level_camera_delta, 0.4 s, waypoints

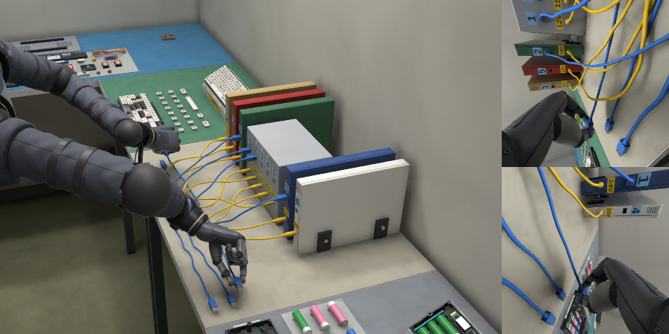R -26 927 1101, 26 66 -70, 94 0 34, 1, tips 15 36 125, 16 60 126, 7 44 64, -10 41 57, -22 41 52. L -246 927 1682, -16 66 73, -98 -1 -20, 2, tips 16 -35 124, 16 -59 125, 6 -45 65, -9 -40 58, -21 -40 53. Base. Camera 983, 0 50 86, 100 -1 0

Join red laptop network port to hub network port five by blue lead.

R444472490501466500499t502516494i503482493m500501499r499501498l500500500 L453471477499530499498t500485496i502515495m500500498r500499499l500499499 B500500500
